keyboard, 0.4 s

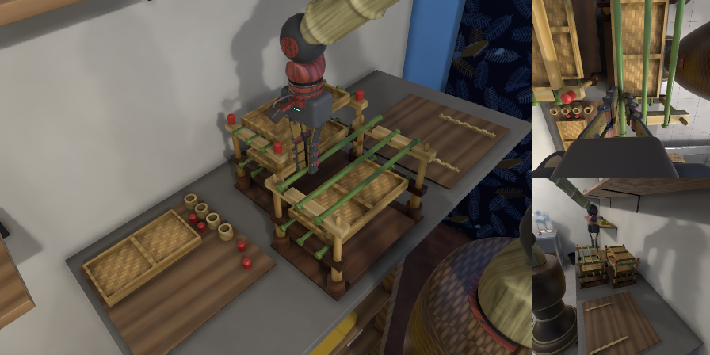R 38 554 655, 1 100 0, 67 0 -74, 10. Base. Camera 811, -7 67 74, 100 10 0

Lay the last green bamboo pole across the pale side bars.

> a1 f18 w4 z10
